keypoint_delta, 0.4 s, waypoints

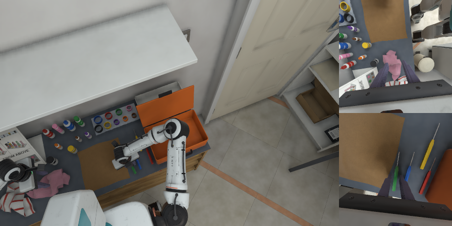R -223 1261 241, 1 100 0, 87 -1 49, 28. L -580 1063 135, 0 100 0, 37 0 -93, 50. Base. Camera 1281, 0 91 40, 100 1 0

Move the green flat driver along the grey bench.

R500505500504501501497501497 L500500500 B500500500
